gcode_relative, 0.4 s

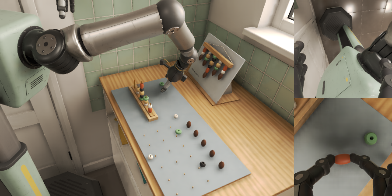R 501 -472 49, 5 44 -90, 100 -7 3, 23, tips 0 -22 145, 23 87 141, 0 18 146, -23 88 140. L 227 -169 481, -22 3 -98, -82 -55 16, 126, tips 0 76 145, 23 -74 147, 0 -74 147, -23 -74 147. Camera -411 -705 728, 73 27 -63, 35 -94 1

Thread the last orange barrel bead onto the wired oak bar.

T1 G91 G1 X-0.5 Y0.4 Z-17.8 A0.0 B0.0 C0.0 S7.7
T2 G91 G1 X0.3 Y0.2 Z0.1
